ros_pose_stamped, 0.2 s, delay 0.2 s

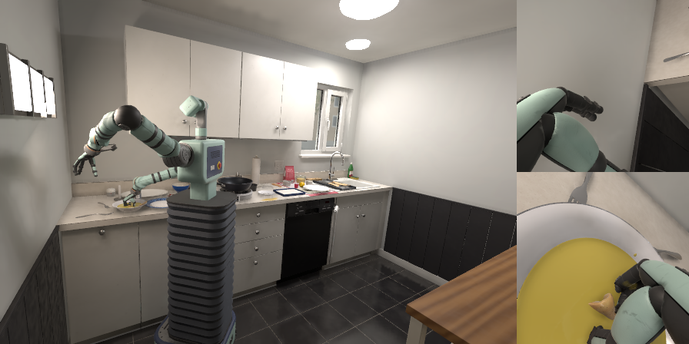R 561 -104 -6, -15 -4 -99, 95 27 -16, 0, tips 14 27 90, 17 38 89, 5 37 56. L 396 362 332, 0 0 -100, -100 0 0, 81, tips 13 10 103, 18 -89 104, 3 -89 105. Base. Camera -617 1299 576, 20 -97 -17, -98 -21 5
right_pose: {position: {x: 0.5609, y: -0.1038, z: -0.0060}, orientation: {x: -0.600, y: -0.796, z: 0.064, w: 0.048}}
right_gripper: {position: 0.0000}
right_thumb: {thumb_x: 0.0141, thumb_y: 0.0270, thumb_z: 0.0900}
right_index: {index_x: 0.0170, index_y: 0.0379, index_z: 0.0893}
right_middle: {middle_x: 0.0050, middle_y: 0.0368, middle_z: 0.0560}
left_pose: {position: {x: 0.3965, y: 0.3625, z: 0.3322}, orientation: {x: 0.708, y: -0.706, z: -0.001, w: 0.000}}
left_gripper: {position: 0.0806}
left_thumb: {thumb_x: 0.0128, thumb_y: 0.0103, thumb_z: 0.1033}
left_index: {index_x: 0.0178, index_y: -0.0890, index_z: 0.1043}
left_middle: {middle_x: 0.0034, middle_y: -0.0895, middle_z: 0.1053}
base: {forward: 0.0000, left: 0.0000, turn_left: 0.000}

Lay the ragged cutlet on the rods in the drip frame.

right_pose: {position: {x: 0.5612, y: -0.1038, z: 0.0103}, orientation: {x: -0.600, y: -0.796, z: 0.060, w: 0.045}}
right_thumb: {thumb_x: 0.0161, thumb_y: 0.0410, thumb_z: 0.0841}
right_index: {index_x: 0.0189, index_y: 0.0286, index_z: 0.0826}
right_middle: {middle_x: 0.0051, middle_y: 0.0373, middle_z: 0.0534}
left_pose: {position: {x: 0.3972, y: 0.3624, z: 0.3319}, orientation: {x: 0.708, y: -0.706, z: -0.001, w: 0.000}}
base: {forward: 0.0001, left: 0.0001, turn_left: 0.000}
